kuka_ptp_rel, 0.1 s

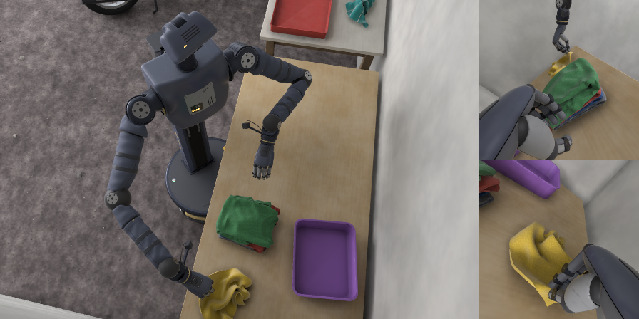R joints 56 47 -64 60 93 -43 -34, 665 -348 848, 5 4 -100, 84 53 7, 0, tips 15 37 125, 21 49 125, 3 52 126, -13 48 122, -27 49 110. L joints 27 50 -49 134 39 -55 19, 410 73 928, 16 -19 -97, -63 74 -25, 24, tips 15 -27 124, 21 -67 126, 4 -66 125, -13 -67 122, -27 -69 109. Torso joints 723. Base. Camera 945 -338 2382, -39 23 -89, 56 83 -2

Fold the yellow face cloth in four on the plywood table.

R: PTP_REL {A1 0.48, A2 0.24, A3 0.05, A4 0.85, A5 -0.62, A6 -0.10, A7 0.91}
